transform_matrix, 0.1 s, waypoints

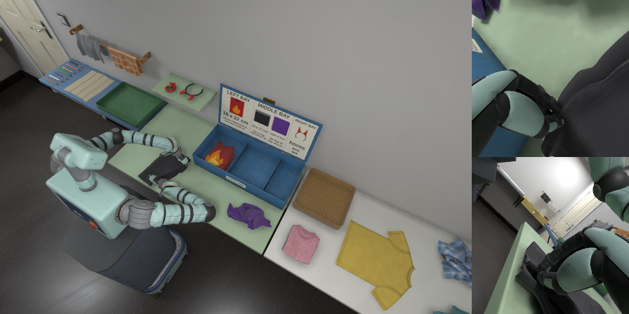R 298 32 28, 6 55 -83, 9 83 55, 0, tips 13 35 103, 18 48 106, 3 46 105. L 505 -59 28, 29 22 -93, 10 96 25, 0, tips 14 -35 103, 17 -48 105, 4 -46 105. Base. Camera -83 -767 1385, 48 28 -83, 51 -86 1
right matrix: -0.994 0.093 0.057 0.298 0.109 0.829 0.549 0.032 0.003 0.552 -0.834 0.028; gripper: 0.000; thumb: 0.013 0.035 0.103; index: 0.018 0.048 0.106; middle: 0.003 0.046 0.105
left matrix: -0.953 0.101 0.286 0.505 0.166 0.962 0.215 -0.059 -0.254 0.253 -0.934 0.028; gripper: 0.000; thumb: 0.014 -0.035 0.103; index: 0.017 -0.048 0.105; middle: 0.004 -0.046 0.105
base: 0.000 0.000 0.000

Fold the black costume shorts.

right matrix: -0.994 0.094 0.055 0.298 0.109 0.837 0.536 0.033 0.004 0.539 -0.842 0.028; gripper: 0.013; thumb: 0.013 0.024 0.105; index: 0.018 0.054 0.106; middle: 0.004 0.054 0.106
left matrix: -0.954 0.099 0.284 0.505 0.160 0.967 0.200 -0.058 -0.254 0.236 -0.938 0.028; gripper: 0.014; thumb: 0.012 -0.024 0.105; index: 0.018 -0.054 0.105; middle: 0.003 -0.055 0.106
base: 0.000 0.000 0.001
